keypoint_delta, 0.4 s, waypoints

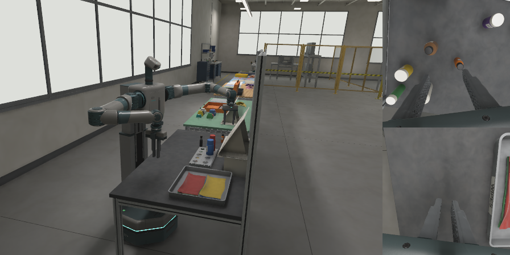R -202 674 1589, -1 100 0, 91 0 -41, 20. L 352 645 2294, -1 100 3, -100 -1 -9, 66. Base. Camera 832, 1 29 96, 100 -3 0

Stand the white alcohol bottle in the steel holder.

R500500500 L581535612503500484500499500 B500500500
